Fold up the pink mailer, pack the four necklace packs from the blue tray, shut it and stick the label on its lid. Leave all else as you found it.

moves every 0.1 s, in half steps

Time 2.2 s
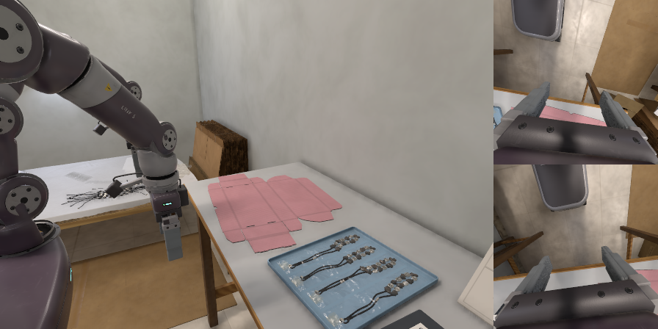C520 R459589375501600500458500591094e435491325 L418575450500600500458500591094e389484396

R499498498 L499498498
B501502500
B503507499
B506515497
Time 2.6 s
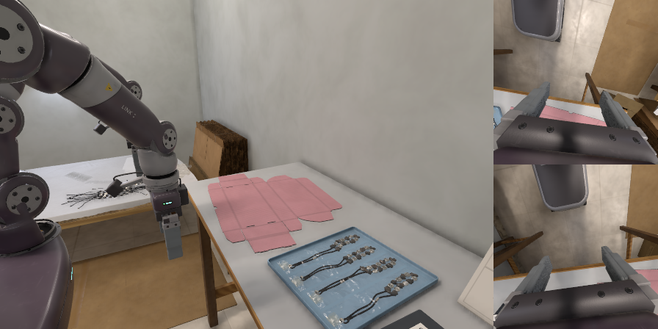C520 R459589376500600500458500591094e435491326 L418574451500600500458500591094e389484397

B508524495
B511531494
B514538493
B517543492
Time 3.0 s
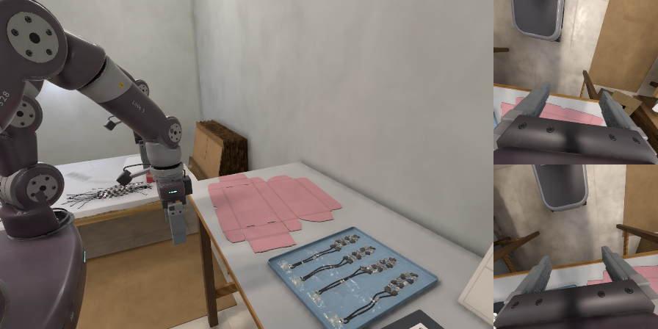C520 R459589390501600500460500592094e434491338 L419575465500600500460500592094e390484410

B519549491
B521555490
R500500500 B522560489
B523562488
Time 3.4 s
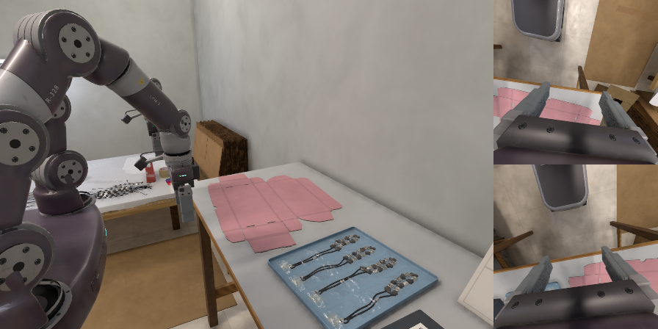C520 R459590413500600500463500593094e433491361 L422575490500600500463500593094e391484434

B525565487
B526567487
B526566488
L501498498 B525566488
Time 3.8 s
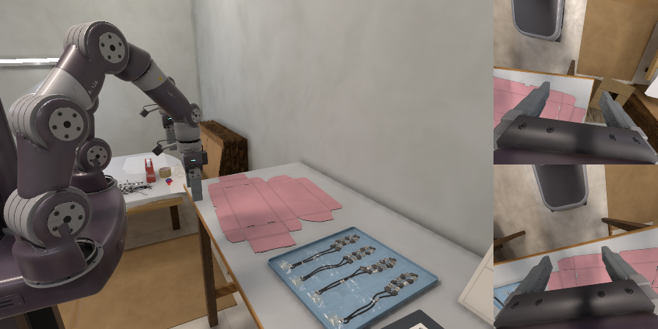C520 R461590441500600500467501594094e432491390 L426575519500600500467500594094e393484464

B525566487
B524564487
B524563488
B522559489
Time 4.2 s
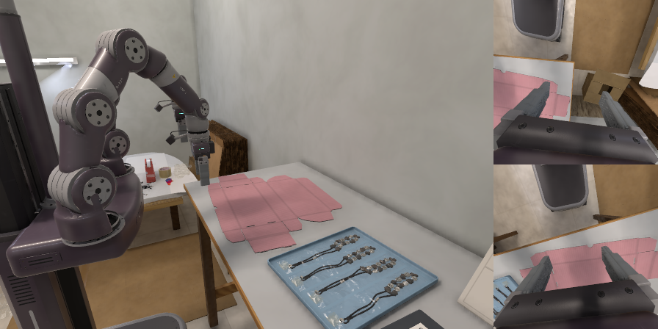C520 R463590467500600500470501595094e433491418 L431575547500600500470500595094e396484493

B520553490
B519548491
B517542492
B514536493
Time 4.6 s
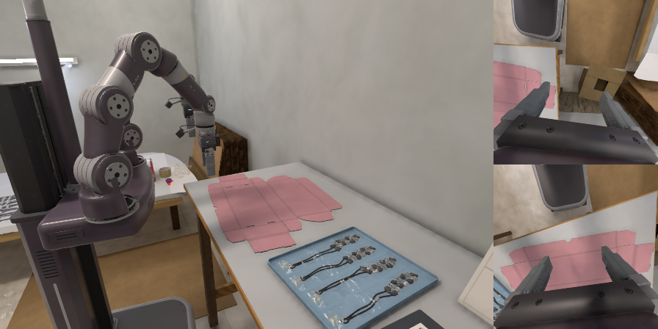C520 R466590486500600500473500596094e434491439 L436575567500600500473500596094e399484515

B510529495
B508522496
B505516496
B502509497
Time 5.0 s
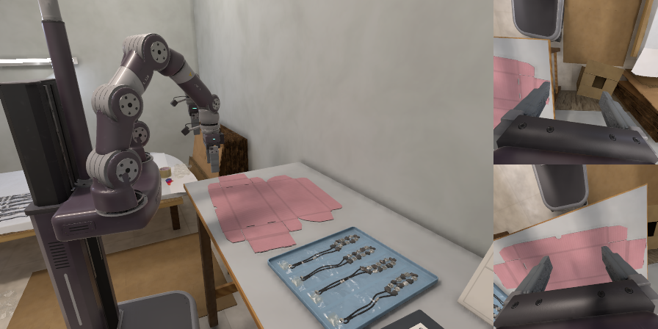C520 R468590493500600500474500596094e434491448 L440574573500600501474499596094e401484525

hold
hold
hold
hold
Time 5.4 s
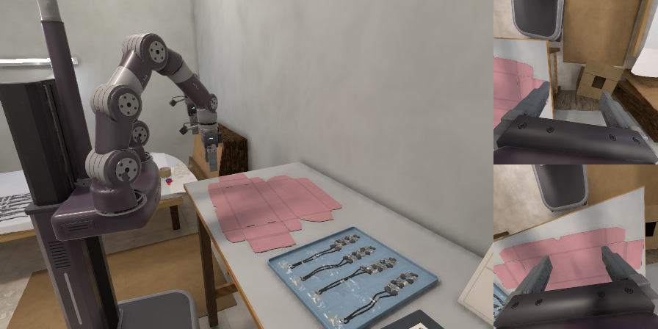C520 R467589494500600500474500596094e433491449 L438574574500600500474500596094e400484526

hold
hold
hold
hold
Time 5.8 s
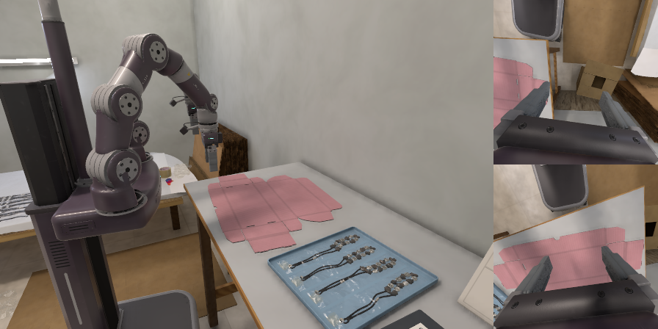C520 R467589494500600500474500596094e433491449 L438574575500600500474500596094e400484526

hold
R529510454500500500460 L530520467500500500460
R560520408500500500460 L564540430500500500460
R572526385500500500460 L580548412500500500460
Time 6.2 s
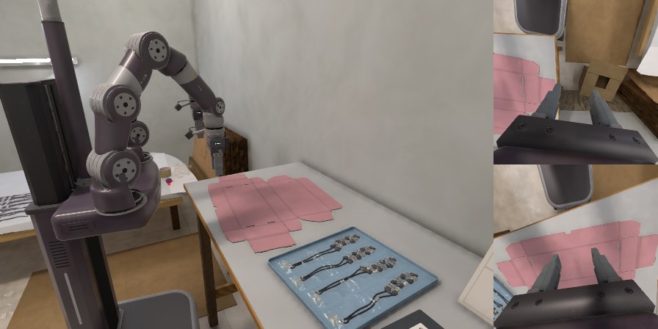C520 R475592481500600500473500596049e436490445 L447580565500600501474499596043e403485525

R572526385500500500460 L580548412500500500460
R569524388498500499460 L577548415499498498460
R569524388499500498480 L576550417499498498486
R569534388 L570564424
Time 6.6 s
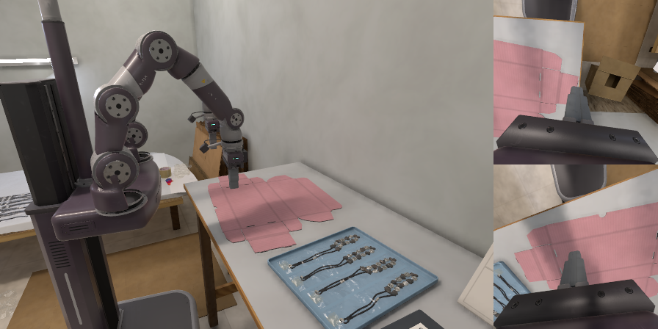C520 R490597457499600501473499596000e444491436 L464590547499600501472499596000e413488523

R569546388 L565582428
R568554394 L559594435
R561556405 L550590443
R537538438 L530558465
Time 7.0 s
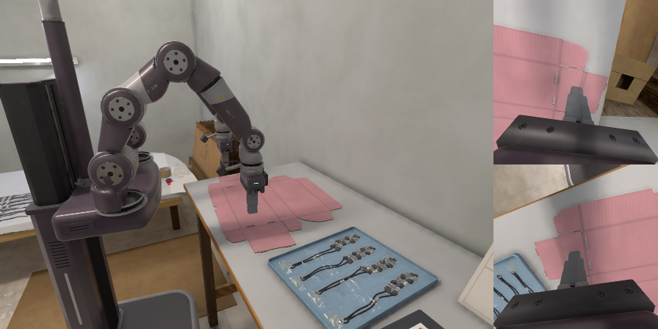C520 R504609436499600501473499596000e457497428 L476608534499600501473499596000e429497522

R511512476497498497500 L509520488
L496502499
R495498503
hold
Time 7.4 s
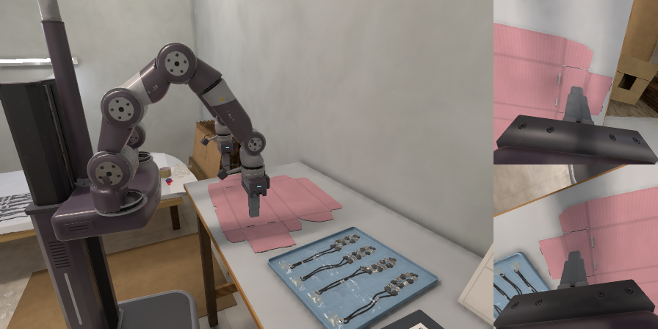C520 R505609435500600500472500596000e458498427 L476609533500600500472500596000e431498522

hold
R499502502 L499502502
R497500503 L497502503
R497500503
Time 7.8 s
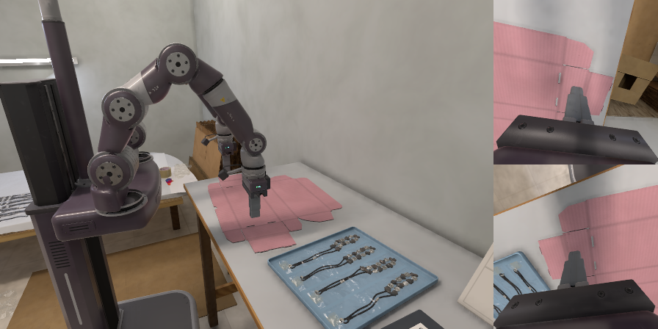C520 R505609435500600500472500596000e458498427 L477609533500600500473500596000e431499522

hold
hold
R502548501500502500500 L501524504
R506588500 L507548506
R504580501 L511560507
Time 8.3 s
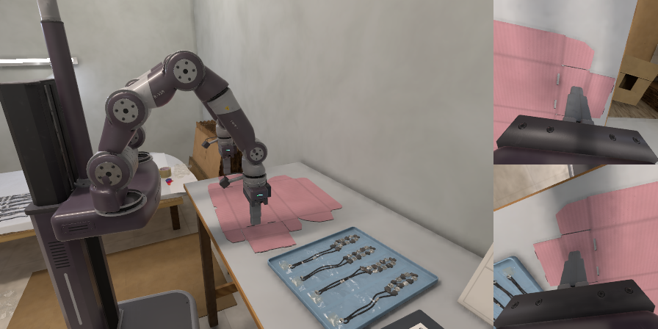C520 R506618435500600500473500596000e464504428 L478614534500600500472500596000e435502523

R501542502 L509556506
R496514501 L499542504
L495528503
R496500501 L498514501
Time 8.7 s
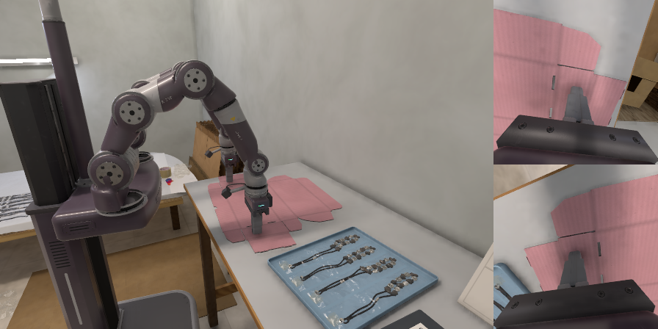C520 R506624435500600500473500596000e467507429 L479623534500600500472500596000e440508525

L498506501498502499500
hold
hold
hold
hold
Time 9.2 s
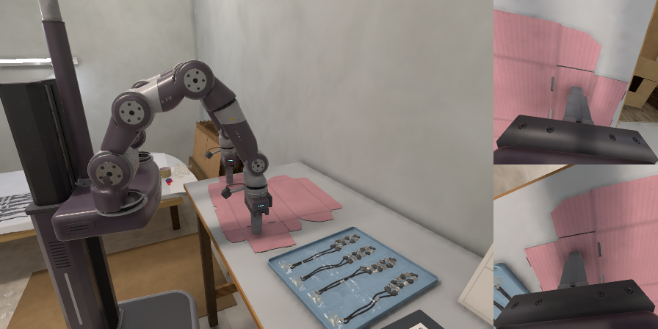C520 R506624435500600500473500596000e467507429 L479624534500600500473500596000e440508525

L496500501
R496498501
L496500501
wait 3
L498502501
R498502501 L498504501
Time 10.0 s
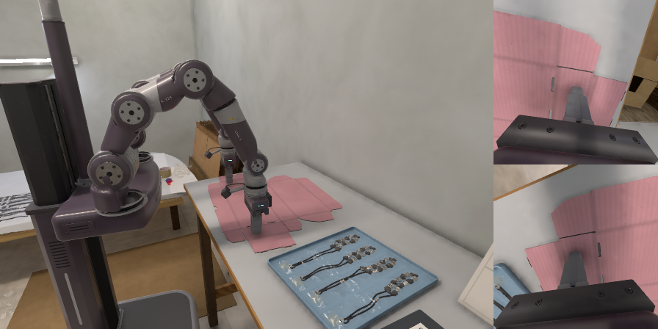C520 R506624435500600500473500596000e467507429 L479624534500600500473500596000e440508525

R498504501 L498506501
R498504501 L498506501
R498504501 L498504501
R495504503 L498506501
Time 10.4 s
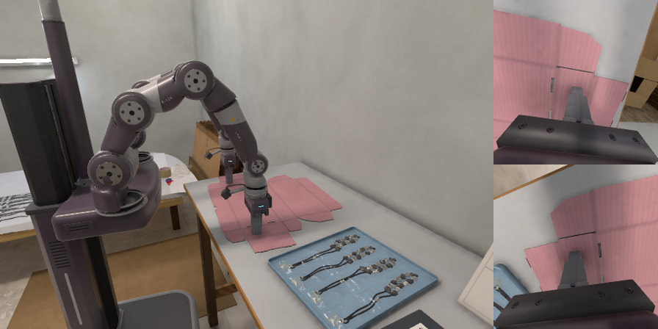C520 R506624435500600500473500596000e467508429 L479624534500600500473500596000e441508525

R495504503
hold
hold
R498508501 L496508499500500500500
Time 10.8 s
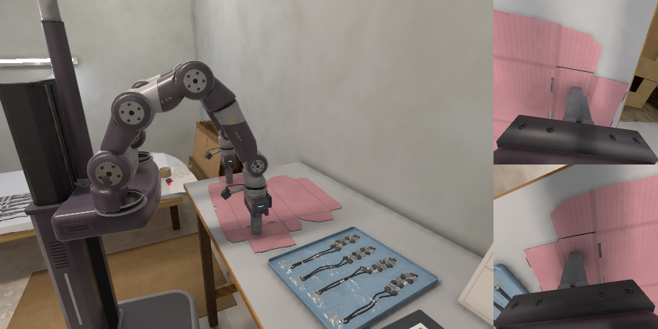C520 R506624435500600500473500596000e467508429 L479624534500600500473500596000e441509525

hold
R494510513 L492508508
R489510524 L488508520
R487510532 L488510530
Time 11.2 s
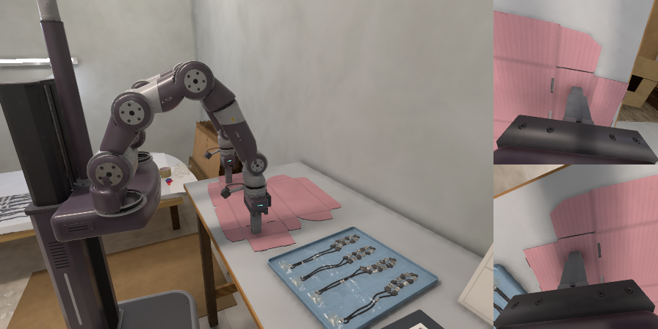C520 R506624437500600500473500596000e467508430 L478624536501600500473500596000e440509526

R486510536 L487510534
R486510536 L486510536
R487510534 L489510532
R490510522 L492510523
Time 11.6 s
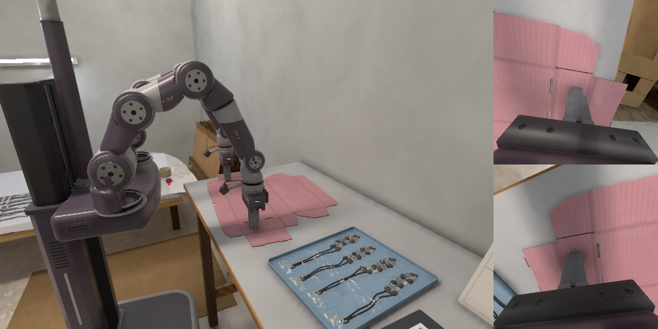C520 R504624443500600500473500596000e466508434 L476624542501600500474500596000e439509530

R493506511 L493506511
R496492501 L496492499
R494478490 L493476496
R474474464 L465474507
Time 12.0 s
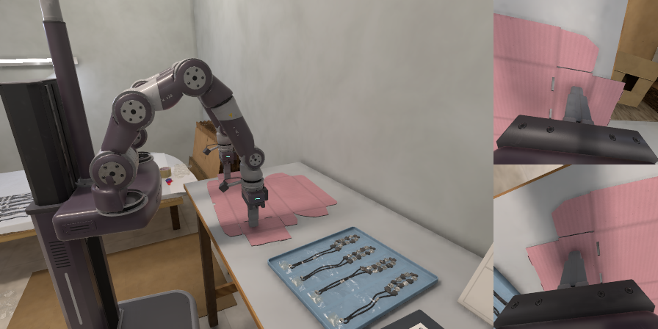C520 R503622442500600500473500596000e465506433 L475621543500600500473500596000e437507529

R452482441 L431484519
R441488434 L414490527
R444492439 L420492528
R463496461 L447498519
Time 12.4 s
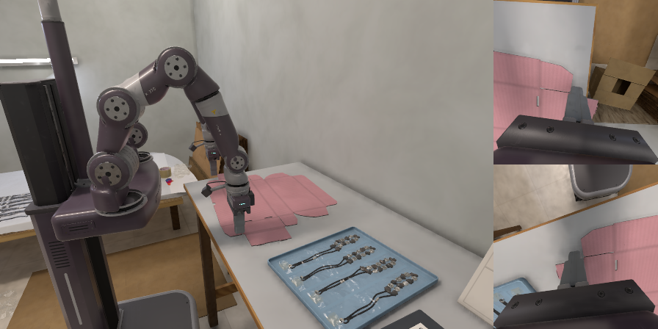C520 R492619428500600501473500596000e458500426 L459619547501600500473500596000e428501532

R487500486498502501500 L481502509
R498502499
hold
hold
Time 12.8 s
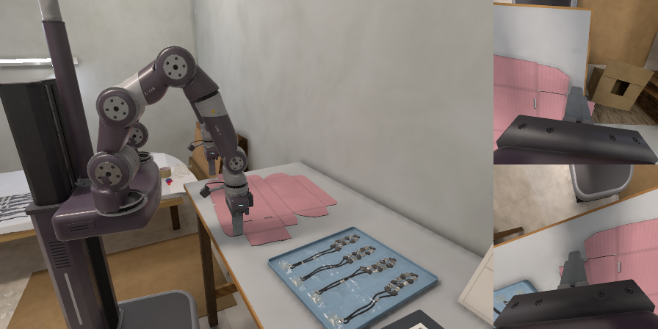C520 R492619428500600500474500597000e458500425 L459619548500600500473500596000e427501532

hold
R493520502 L499520504
R493538504 L503538505
R494534507 L503536503
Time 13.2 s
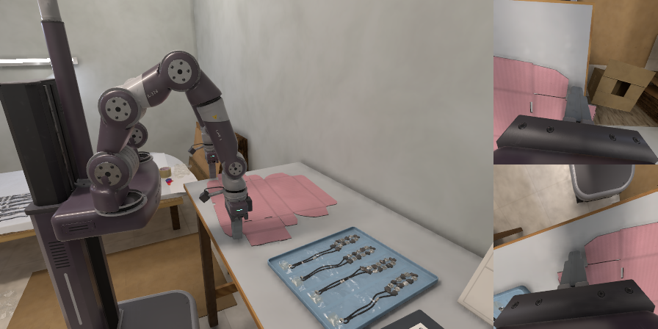C520 R491624428499600500474500596000e460502425 L459624548500600500473500596000e430504534

R496518507 L500520500
R494506509 L498506493
R493502512 L499502489
R492502514 L502502486
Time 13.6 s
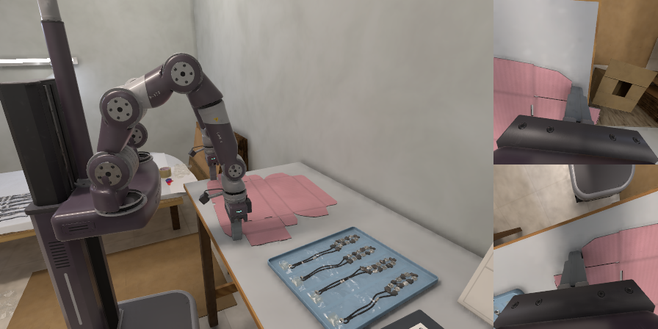C520 R491625430500600500474500597000e461503427 L460625546500600500473500596000e431505533

R494502515 L503502488
L500502492
hold
hold
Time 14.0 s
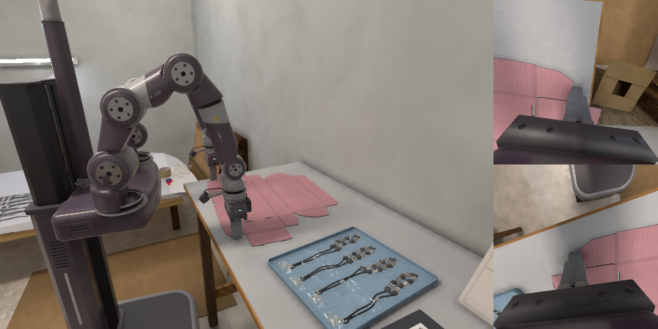C520 R491625430500600499474501596000e461503427 L460625546500600501473499596000e432505532

L498488491
L501472490
L502462484
L502458478
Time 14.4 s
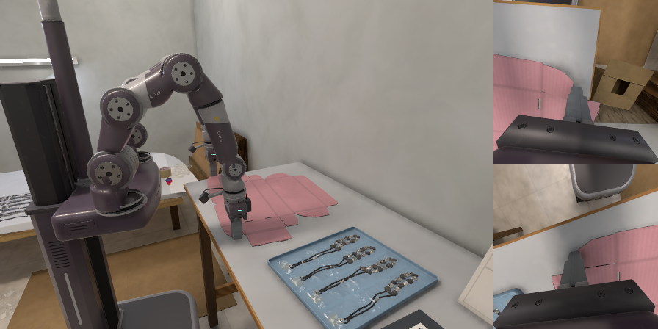C520 R491625430500600499474502596000e461503427 L461618544500600502473498596000e429501530

L504462468
L507468460
L512478447
L516490434
